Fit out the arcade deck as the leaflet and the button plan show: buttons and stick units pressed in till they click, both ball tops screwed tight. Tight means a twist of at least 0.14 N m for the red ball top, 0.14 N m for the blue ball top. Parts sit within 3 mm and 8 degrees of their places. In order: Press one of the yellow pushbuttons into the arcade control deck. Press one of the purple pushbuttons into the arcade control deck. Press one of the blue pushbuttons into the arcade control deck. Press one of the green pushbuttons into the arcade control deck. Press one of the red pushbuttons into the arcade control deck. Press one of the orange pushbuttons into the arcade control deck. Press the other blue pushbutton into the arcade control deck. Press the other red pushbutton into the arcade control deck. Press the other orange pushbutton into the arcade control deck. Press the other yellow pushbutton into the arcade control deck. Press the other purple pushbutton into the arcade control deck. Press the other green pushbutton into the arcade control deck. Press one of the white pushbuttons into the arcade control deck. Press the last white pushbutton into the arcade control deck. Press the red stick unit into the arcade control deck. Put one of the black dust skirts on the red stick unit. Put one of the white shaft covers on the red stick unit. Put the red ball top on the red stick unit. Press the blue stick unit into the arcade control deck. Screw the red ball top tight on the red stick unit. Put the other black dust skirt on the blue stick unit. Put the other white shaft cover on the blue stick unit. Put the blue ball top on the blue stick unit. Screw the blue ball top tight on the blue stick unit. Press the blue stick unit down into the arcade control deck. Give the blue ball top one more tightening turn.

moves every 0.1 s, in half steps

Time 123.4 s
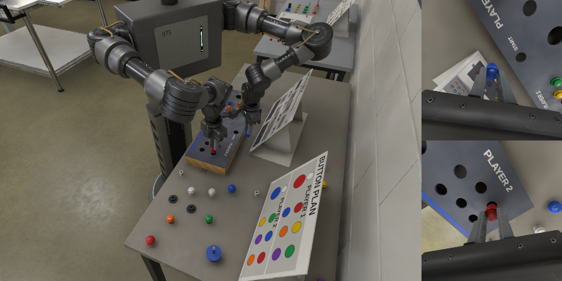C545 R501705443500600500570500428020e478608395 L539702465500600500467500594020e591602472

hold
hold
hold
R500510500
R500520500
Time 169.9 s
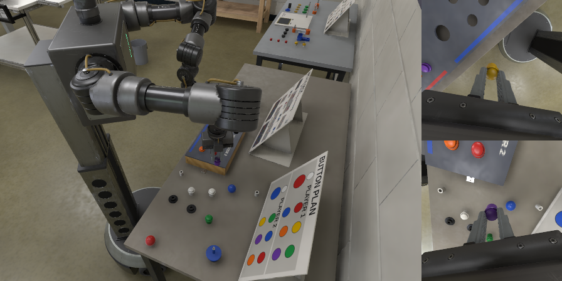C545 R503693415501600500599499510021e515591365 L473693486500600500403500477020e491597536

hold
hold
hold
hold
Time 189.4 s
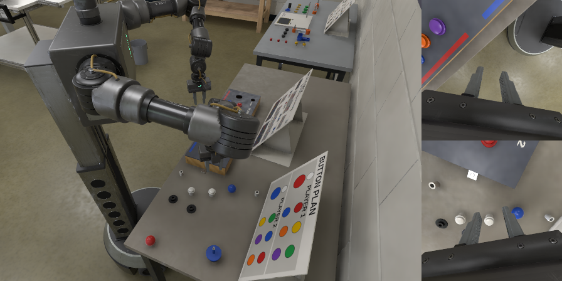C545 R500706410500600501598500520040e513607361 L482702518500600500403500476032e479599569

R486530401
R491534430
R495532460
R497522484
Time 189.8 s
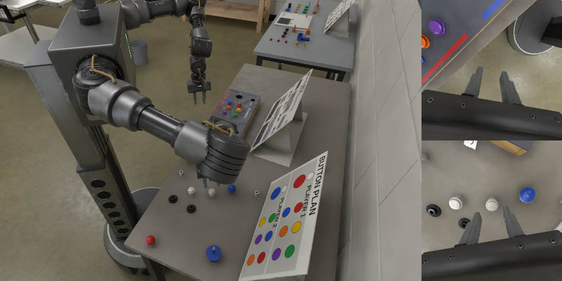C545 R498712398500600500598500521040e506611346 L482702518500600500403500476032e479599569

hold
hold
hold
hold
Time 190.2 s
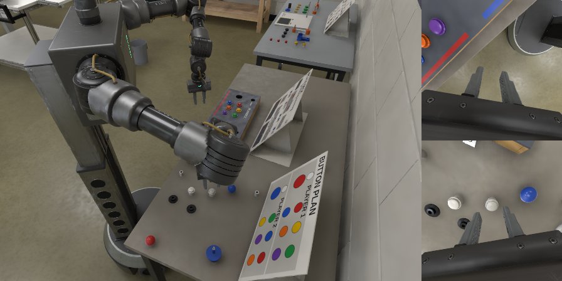C545 R499713398500600500598500520040e506611346 L482702518500600500403500476032e479599569

R499522503
R501542506
R498548505
R501536502
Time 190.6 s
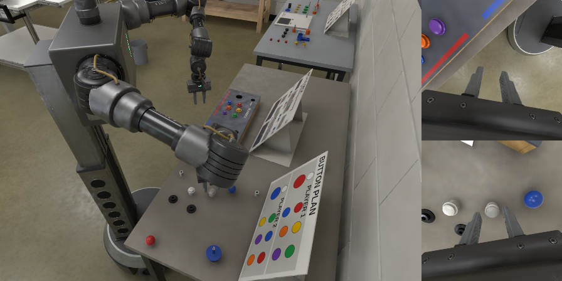C545 R498720399500600500598500520040e506616347 L482702518500600500403500476032e479599569

R500520500
R500510500
hold
hold
hold
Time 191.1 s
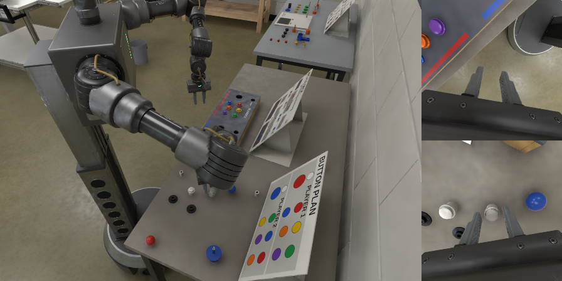C545 R499722399500600500598500520040e505618348 L482702518500600500403500476032e479599569

R500500500500500500460
hold
hold
hold
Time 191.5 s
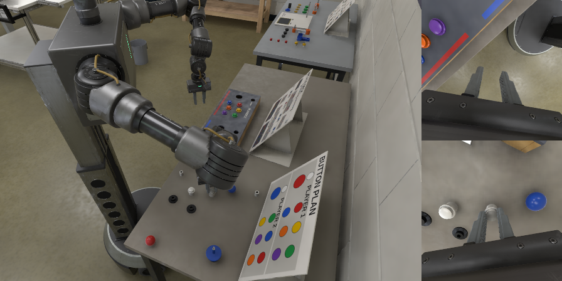C545 R499722399500600500598500520020e505618348 L482702518500600500403500476032e479599569

hold
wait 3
R499480503
R501458508
R512434532
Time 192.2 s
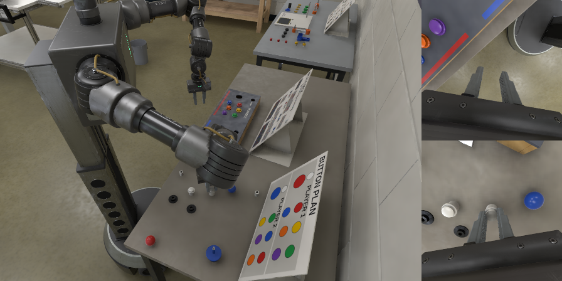C545 R499718399500600500598500520020e506616347 L482702518500600500403500476032e479599569

R522424558e536444556
R532428586
R537442602
R538456610
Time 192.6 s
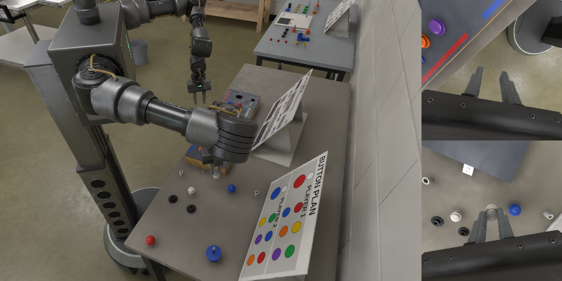C545 R504705413500600500598500521020e513606361 L482702518500600500403500476032e479599569

R540464614
R541470616
R541476616e519480612
R541480617
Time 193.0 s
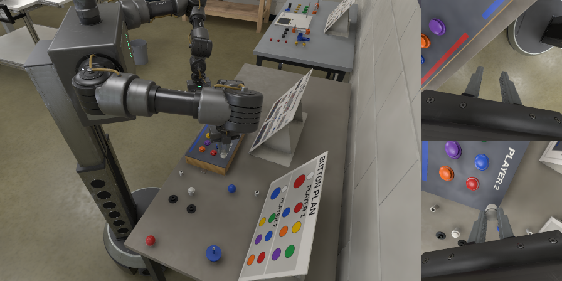C545 R512699434500600500598500520020e518603381 L482702518500600500403500476032e479599569

R544484618
R542488619
R541492617
R540500614
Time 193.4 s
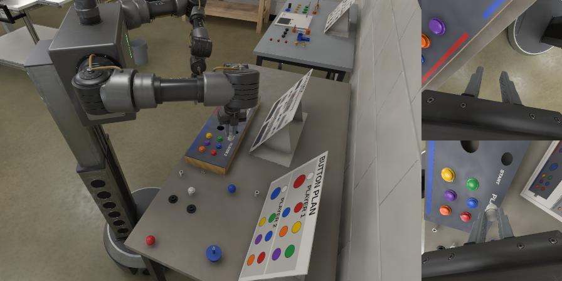C545 R520697457500600500598500521020e519602402 L482702518500600500403500476032e479599569

R538510606
R534524590
R526532569
R516536541
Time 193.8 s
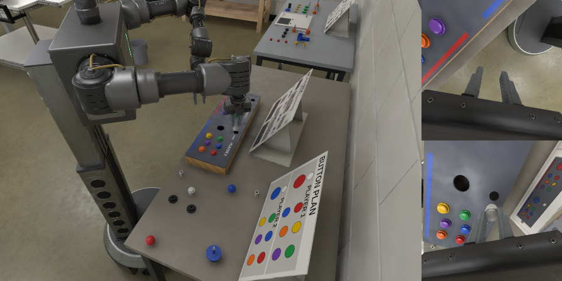C545 R526700475499600500598501520020e515605421 L482702518500600500403500476032e479599569

R508534518e490516531
R503522503e496508511
hold
hold
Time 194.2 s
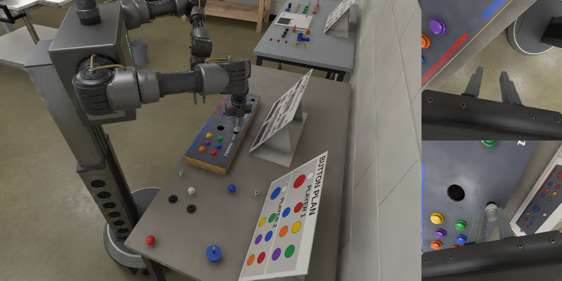C545 R527705477500600500598500520020e513608425 L482702518500600500403500476032e479600569

hold
hold
R498502501
R499502503
hold
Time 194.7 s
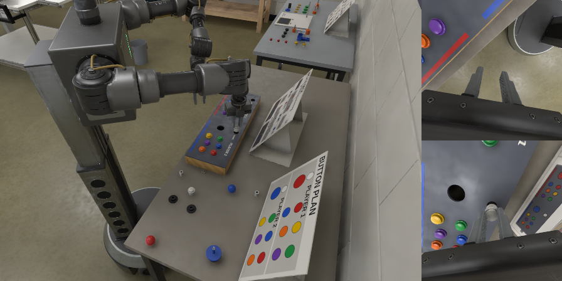C545 R527705478500600500598500520020e513608425 L482702518500600500403500476032e479599569

hold
hold
R500510500
R500522500
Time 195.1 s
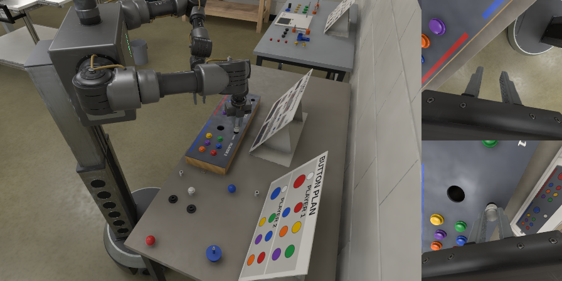C545 R527706478500600500598500521020e513608425 L482702518500600500403500476032e479599569

R499530498
R500528500
R500526500
R500526500
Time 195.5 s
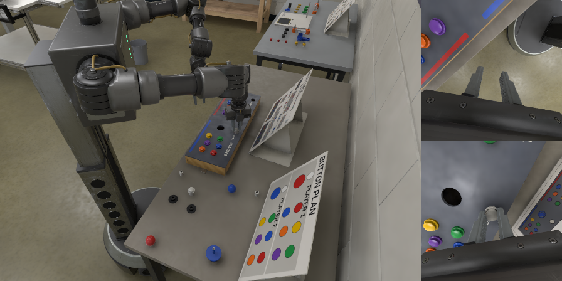C545 R527712478500600500598500521020e512612426 L482702518500600500403500476032e479600569

R500520500
R500514500
hold
hold
hold
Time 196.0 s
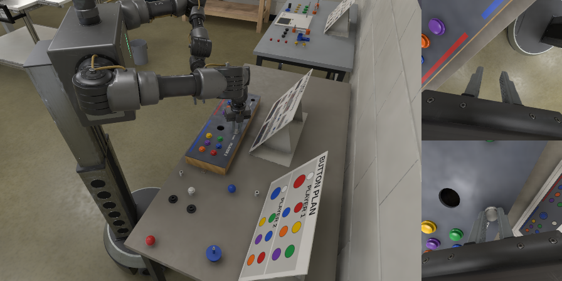C545 R527713478500600500598500521020e512614427 L482702518500600500403500476032e479600569

R500502500
R500498500
R500496500
hold
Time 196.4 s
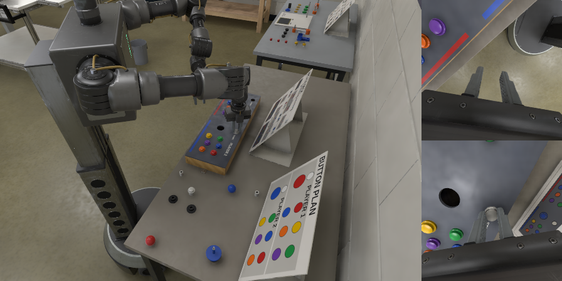C545 R527713478500600500598500521020e512614426 L482702518500600500403500476032e479600569

hold
R500496500500500500515
R500496500500500500512
hold
hold
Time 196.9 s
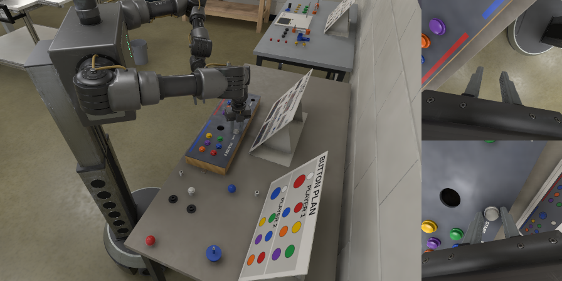C545 R527712478500600500598500521032e512613426 L482702518500600500403500476032e479599569

R500498500500500500508
R493484499500496500500
R479468496500494500500
R445462490500492500500
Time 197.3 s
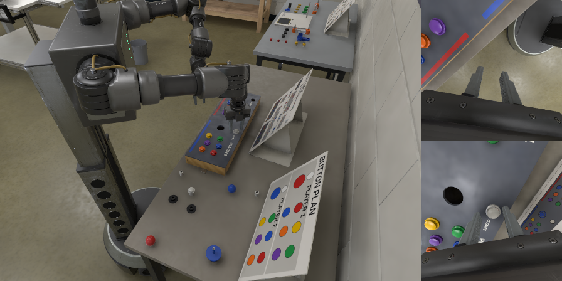C545 R526710477500600500597500522040e513611425 L482702518500600500403500476032e479600569

R412468484500490500500
R387478478498490501500e509486476
R377484478498490501500e504490489
R371490476498492501500
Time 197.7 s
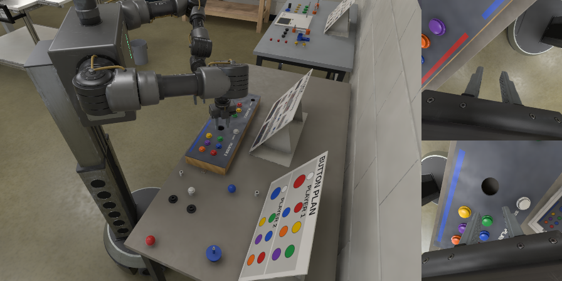C545 R507705474500600500596500528040e515608421 L482702518500600500403500476032e479600569

R370494479501490502500
R370498479501490502500e492498526
R372498478501490502500e484490547
R378500476498492501500e478496558
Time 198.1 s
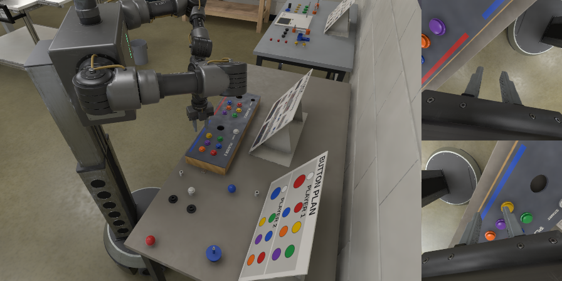C545 R483704470500600501594499534040e513608425 L482702518500600500403500476032e479599569

R385500479498492501500e477508556
R409502483498492501500
R438500488
R468502492499496503500
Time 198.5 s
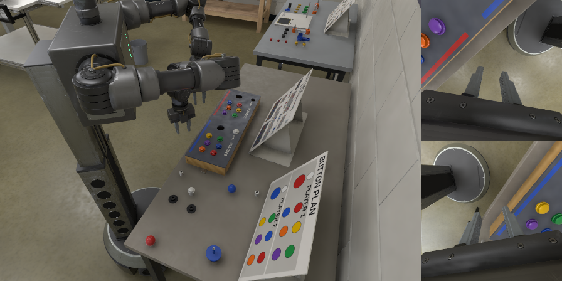C545 R465704467500600500592500539040e509610435 L482702518500600500403500476032e479600569

R488500497
hold
R500500500500500500500
hold
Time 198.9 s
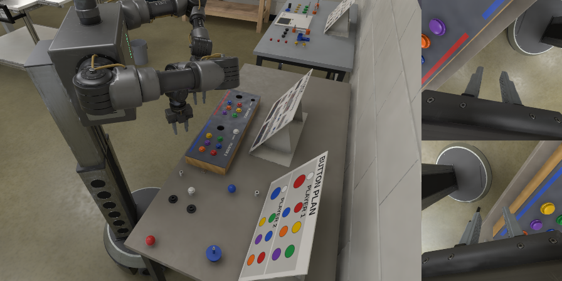C545 R463704467500600500592500539040e509610435 L482702518500600500403500476032e479599569

hold
B500500498
B502500491
B505500480
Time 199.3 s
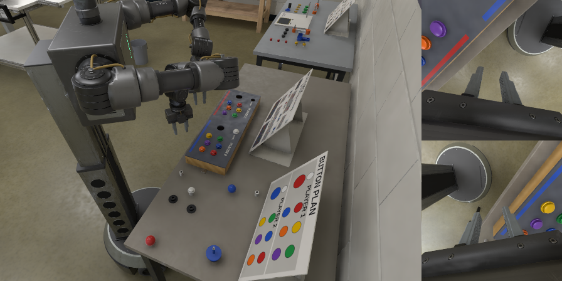C545 R464704466500600500592500538040e509610434 L483702517500600500402500478032e480600568

B508500468
B510500458
R503500497 L503500497 B512499449
B515499439
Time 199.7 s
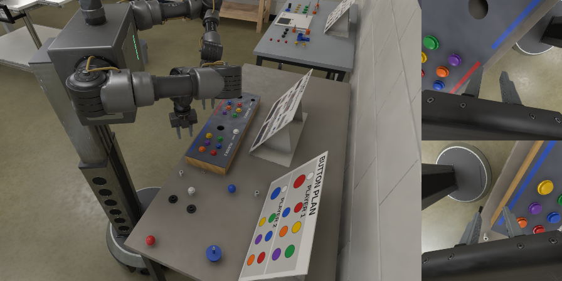C545 R469704457500600500597500526040e510610422 L495702506500600500400500490032e496600558

B517499432
R501500497 L501500497 B518499427
L503500497 B519499423
B520498418
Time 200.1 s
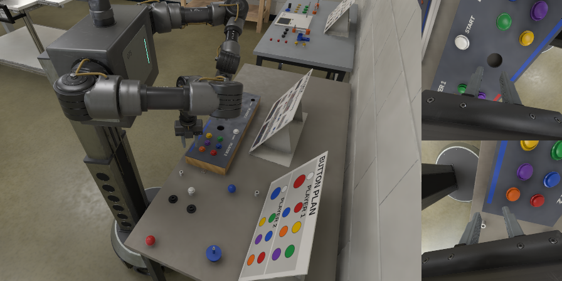C545 R476704442500600500600500505040e508610400 L512702483500600500401500512032e523599536

B520498416
B521498416
B521498418
B520498420
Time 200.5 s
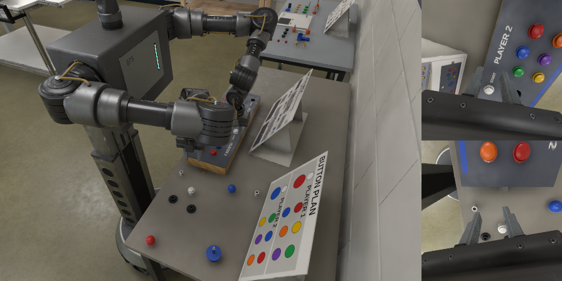C545 R479704423500600500598500481040e501610374 L524702454500600500406500535032e547599503

B519498423
B517499429
B516499437
B514499443
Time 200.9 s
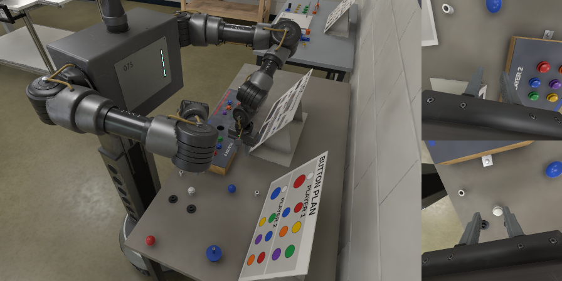C545 R479704407500600500592500462040e489610355 L529702429500600500415500553032e562599471

B512499451
L499500503 B509499462
B507499472
L500500504 B504500483
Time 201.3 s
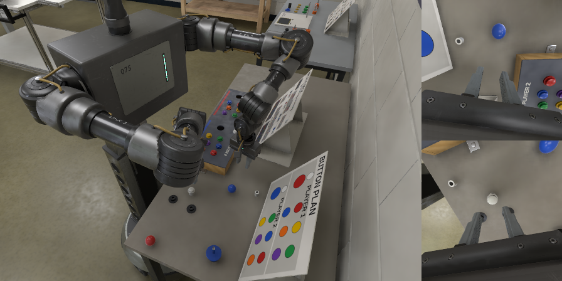C545 R477704399500600500588501452040e481610345 L529702416500600500421500562032e567599451

R500500504
L500500504
hold
hold
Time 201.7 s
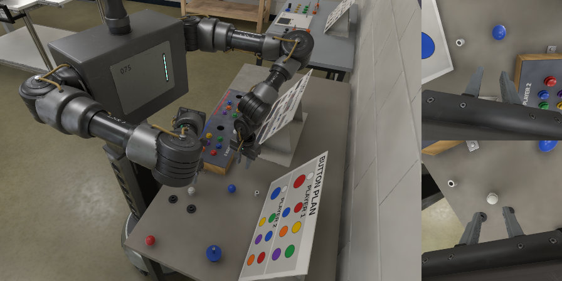C545 R477704399500600500588500452040e480610344 L529702416500600500422500562032e567600450

hold
R500506500 L501496497
R503532503 L505480498
R507560506 L515458493
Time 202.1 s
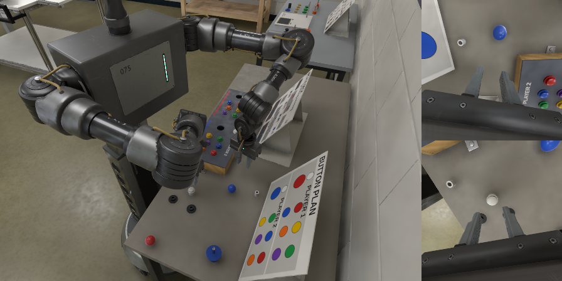C545 R477708399499600500588501452040e480612344 L530700416500600500422500562032e567599450

R506572504 L535434485
R503566503 L555418471
R502552499 L573414463
R500538500 L585416460e497430523
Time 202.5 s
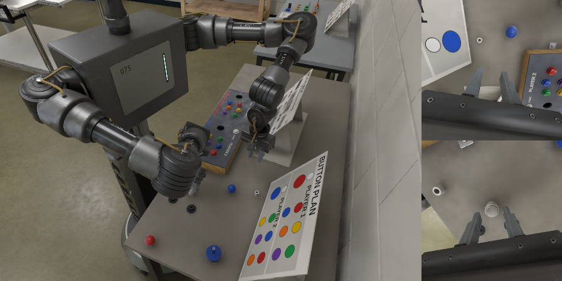C545 R478720400499600500588501452040e478623345 L541685410500600500422500562032e568587455

R500522500 L595426468
R500510500500500500460 L605434480
R500504500 L611448499
L616458514
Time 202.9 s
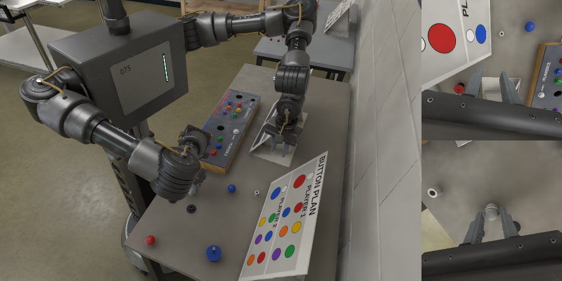C545 R478722400499600500588501452023e478625346 L561673407500600500422500562032e568578460

L619470530
L617480542e506488543
L615488552e506492543
L613496557e506500539
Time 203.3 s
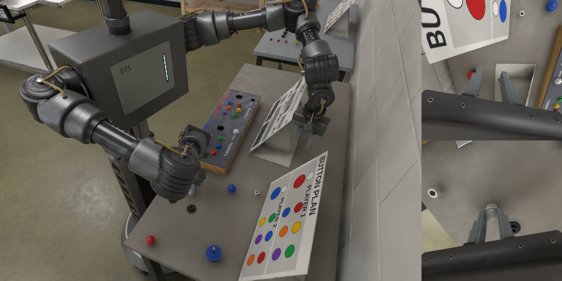C545 R478722400499600500588501452021e478625346 L583670415500600500422500562032e569576469

L609508559e507510530
L607522559e509526525
L600542558e512548512
L592564553e513568505
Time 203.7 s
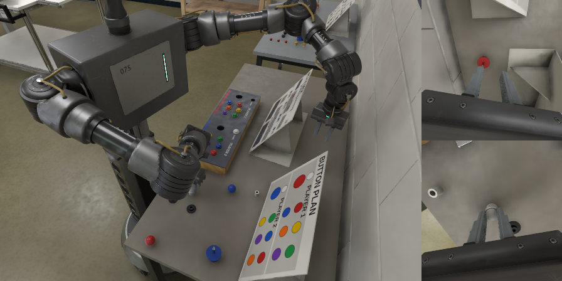C545 R478722400499600500588501452021e478625346 L603675426500600500422500562032e571580473

L574588544e512582497
L558604531
L538610520
L523606512
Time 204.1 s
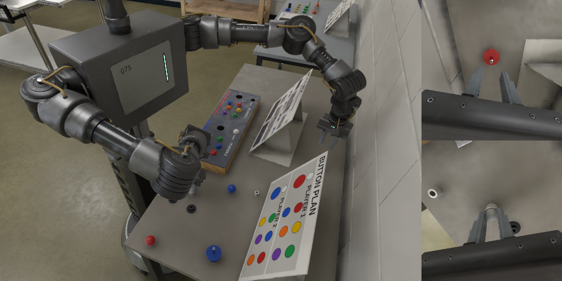C545 R478722400499600500588501452021e478625346 L614694432500600500422499562032e573596471

L509588505e496572482
L503564501
L499532498
hold
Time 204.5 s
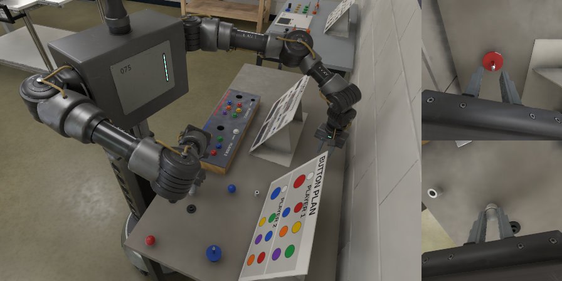C545 R478722400499600500588501452021e478625346 L615705433500600500422500562032e572606467

L499500498
hold
hold
hold
R502480499 L497526503
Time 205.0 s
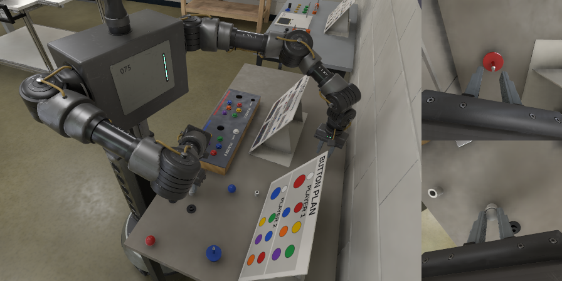C545 R478722400499600500588501452021e478625346 L615705433500600500422500562032e572606468

R505458496 L496550506
R518432481 L496562506
R535420465e503418468 L498554501
R554422445 L499542498
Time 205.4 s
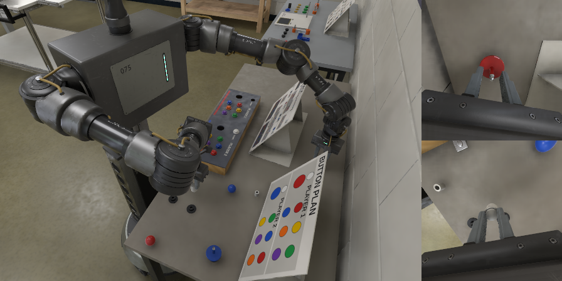C545 R482709396500600500588500452021e478616342 L614716433500600500422500562032e571613465

R568436430500500500500 L499530498
R577452422 L500516500
R582464418 L498510501500500500468
R585472416
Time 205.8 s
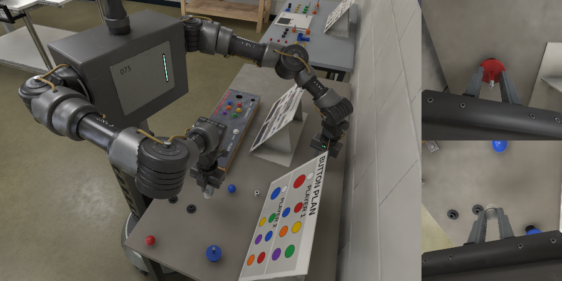C545 R497700381499600500588501452021e475604333 L614719433500600500422500562024e570617464

R585478416
R587482415e493474485
R585488416e500478496
R583492417e504486505
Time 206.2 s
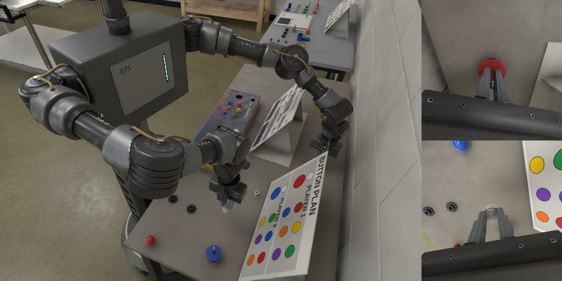C545 R513697365499600501588501452021e473599330 L614719433500600500422500562008e570617464

R579494421e508496512
R568496432e514498516
R556498444e515500519
R541500460
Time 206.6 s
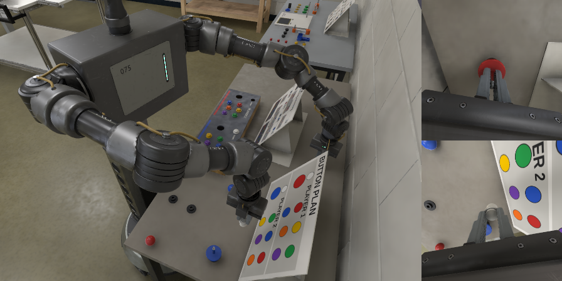C545 R526696352499600501588501452021e475598333 L614719433500600500422500562008e570617464

R528498470
R515500485499500498500
hold
hold
hold
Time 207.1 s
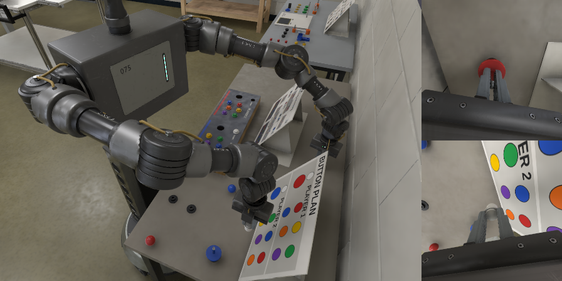C545 R529696349500600500588500452021e476599335 L614719433500600500422500562008e570617464

L500478500
L497452499
L497414497
L488390497
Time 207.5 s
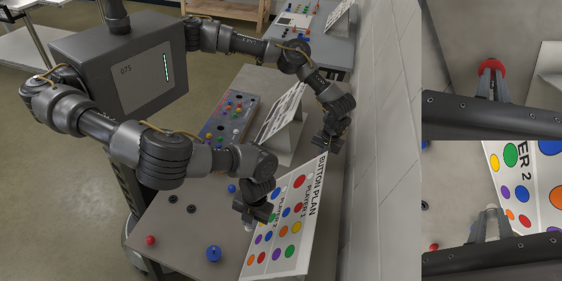C545 R529696349500600500588500452021e476599334 L614711433500600500422500562008e571611467

L480376489
L468374482e508410532
L453380473e502416523
L439390466e498424521
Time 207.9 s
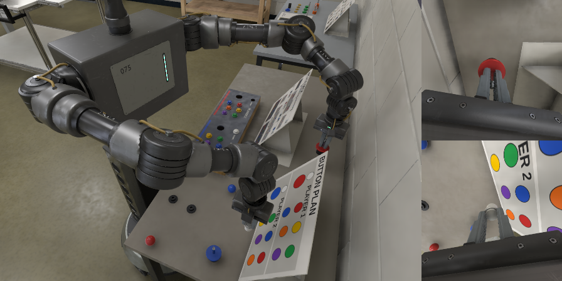C545 R529696350500600500588500452021e476599335 L609688430501600500422501562008e573595474

L423410455e496442511
L410428446e493448494
L398450438e491454475
L390470435e491466465
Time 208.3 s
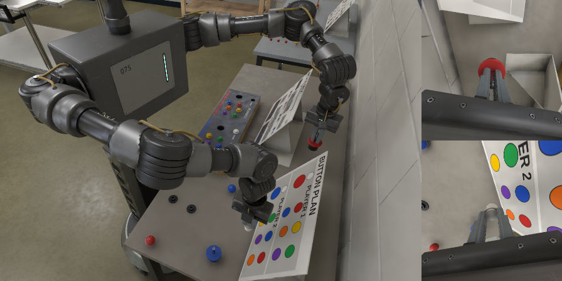C545 R529696350500600500588500452021e476599334 L593674421501600500422501562008e572584474

L385490433e491482456
L386502430e487484442
L387516432e485492432
L390528435e484502430
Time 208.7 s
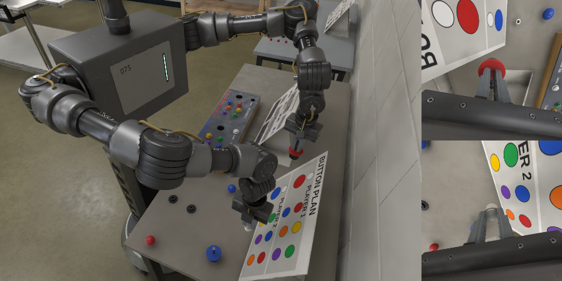C545 R529696350500600500588500452021e476599335 L572673408501600500422500562008e570581464

L400546442
L413562447
L437570462
L461570476
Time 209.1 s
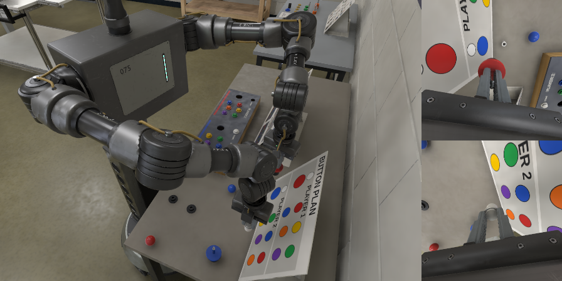C545 R529696349500600500588500452021e476599334 L555684398500600501422500562008e567588451

L482560488
L491544495
L497524499
hold
